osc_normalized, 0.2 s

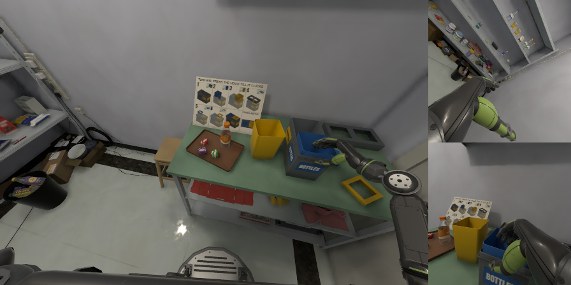R 488 -382 194, 43 56 -71, 89 -12 45, 48, tips 14 12 124, 21 77 125, 3 74 125, -13 75 121, -28 76 109. L 416 499 572, 98 17 -3, 17 -96 23, 96, tips 15 12 123, 21 -106 124, 4 -106 125, -13 -107 122, -28 -104 102. Base. Head 3 47. Camera 101 4 644, 68 4 -73, 5 -100 0

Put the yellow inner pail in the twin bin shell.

[0.061, 0.106, 0.150, 0.009, -0.019, 0.041, 0.11, 0.003, 0.008, 0.002, 0.000, 0.000, 0.000, 0.000, 0.000, 0.000, 0.000, 0.000, 0.000, 0.000, 0.000, 0.000, -0.004, -0.001, 0.002, 0.000, 0.000, 0.000, -1.00, 0.000, 0.000, 0.000, 0.000, 0.000, 0.000, 0.000, 0.000, 0.000, 0.000, 0.000, 0.000, 0.000, 0.000, 0.000, 0.000, 0.000, 0.000, 0.000, 0.000]
